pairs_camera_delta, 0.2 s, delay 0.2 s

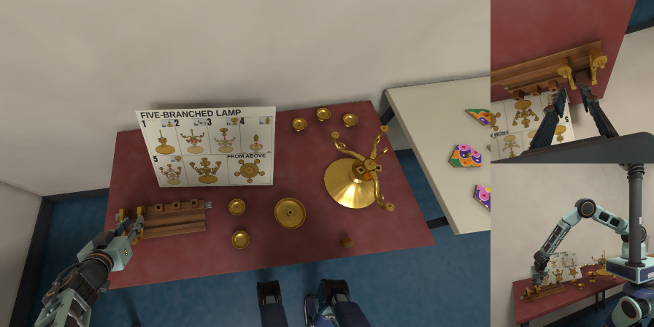R -349 185 718, -5 -26 96, -99 13 -2, 32. Base. Camera 814, -4 -42 -90

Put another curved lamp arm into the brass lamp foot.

position x=+0 y=+0 z=+4 rotation rx=+0.3 ry=-0.2 rz=-0.1 grip=-1
